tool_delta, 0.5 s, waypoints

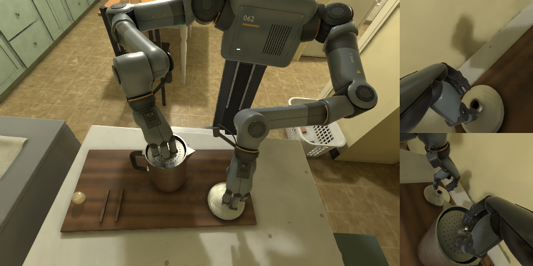R -66 467 303, 0 100 0, 52 0 -85, 29, tips 17 25 123, 26 74 125, 6 66 125, -13 40 66. L 130 564 219, -1 100 -1, 15 1 99, 40, tips 17 -19 124, 26 -75 125, 6 -75 124, -13 -40 67. Base. Camera 648, 6 79 62, 100 -8 0

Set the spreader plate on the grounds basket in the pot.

R499500489500500502491t500506500i500493500m500498499r500500500 L497499507500500500501t500500500i500500500m500500500r500500500 B500500500
